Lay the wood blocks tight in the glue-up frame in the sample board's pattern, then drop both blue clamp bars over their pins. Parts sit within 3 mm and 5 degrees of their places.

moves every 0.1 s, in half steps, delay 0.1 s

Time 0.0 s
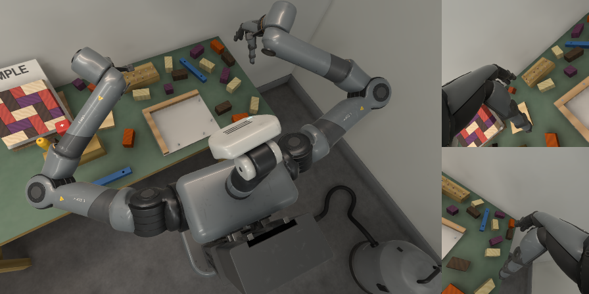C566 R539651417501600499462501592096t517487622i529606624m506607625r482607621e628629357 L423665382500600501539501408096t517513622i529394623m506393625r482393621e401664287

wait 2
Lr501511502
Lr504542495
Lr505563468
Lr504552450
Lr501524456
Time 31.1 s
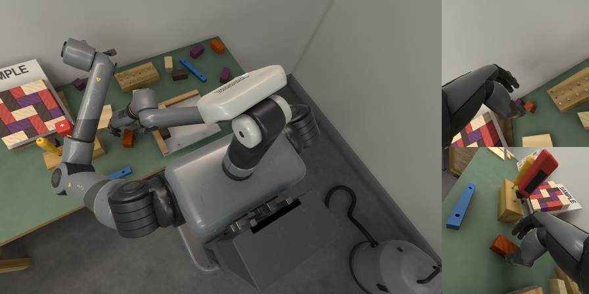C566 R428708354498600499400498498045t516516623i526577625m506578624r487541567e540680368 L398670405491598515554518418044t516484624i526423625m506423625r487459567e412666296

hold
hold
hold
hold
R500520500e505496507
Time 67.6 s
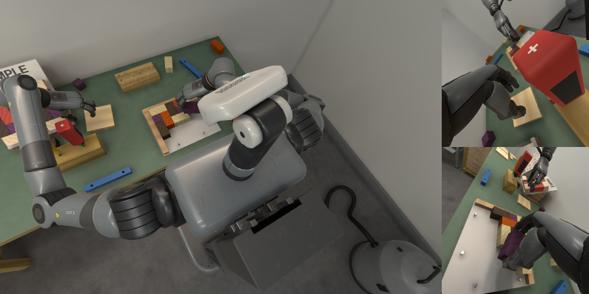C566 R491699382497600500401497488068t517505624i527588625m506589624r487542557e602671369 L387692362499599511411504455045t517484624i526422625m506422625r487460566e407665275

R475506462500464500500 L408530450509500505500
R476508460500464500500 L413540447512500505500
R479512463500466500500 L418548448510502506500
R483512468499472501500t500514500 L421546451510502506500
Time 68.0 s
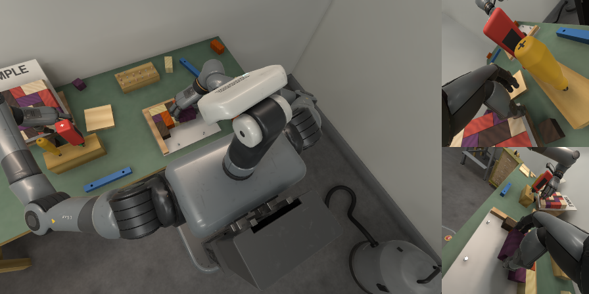C566 R486701373497600499408497461068t517505624i527588625m506589624r487542557e595671374 L367700351496598519410505456045t517484624i526422625m506422625r487460566e405663271

R489506482499484501500 L437536463509500505500
L457526476504500504500
L479512487
hold
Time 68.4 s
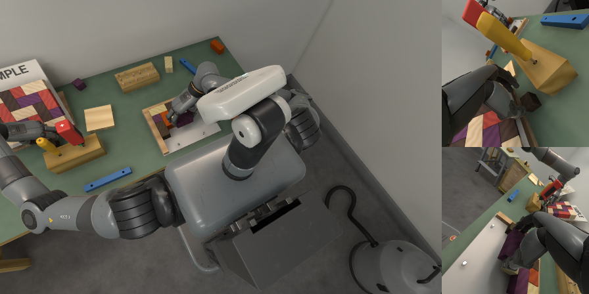C566 R484702370497600499413497452068t516505624i527588625m506589624r487542557e592672375 L354707344493597524410504457045t517484624i526422625m506422625r487460566e404661272

hold
R500500500
L500500500
hold
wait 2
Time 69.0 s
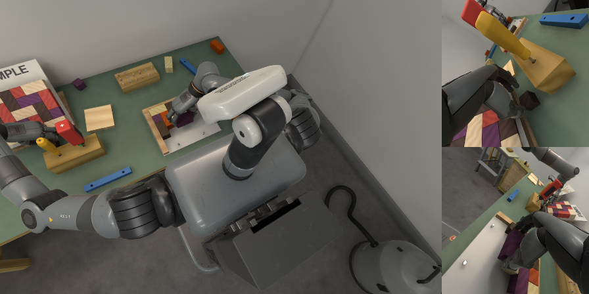C566 R484702370497600499412497452068t516505624i527588625m506589624r487542557e592672375 L354707344493597524410504457045t517484624i526422625m506422625r487460566e404661273

hold
L500498503
hold
hold
hold
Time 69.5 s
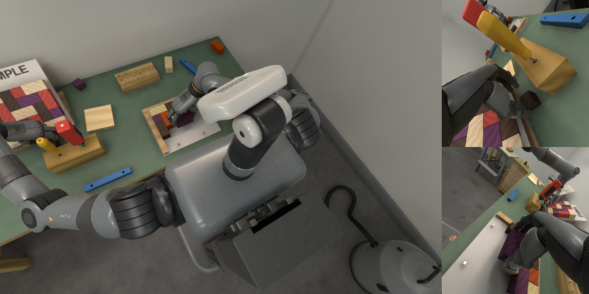C566 R484702370497600499412497452068t516505624i527588625m506589624r487542557e592672375 L354707344493597524410504457045t517484624i526422625m506422625r487460566e404661273

R501514499499500499500
R501530499
R500544500500502497500
R500552500t501511500i500495500m500495500
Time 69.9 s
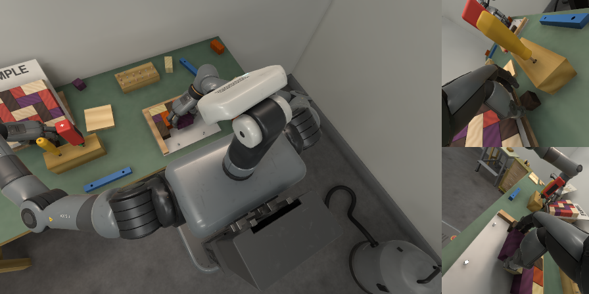C566 R484707370498600498412497452068t516505624i527588625m506589624r487542557e592673375 L354707344493597524410504457045t517484624i526422625m506422625r487460566e404661273

R499544501500500500500t500504500i500498500m500498500
R499528501t500499500i500501500m500501500
R500514500t500499500i500501500m500501500
Rt500498500i500502500m500502500
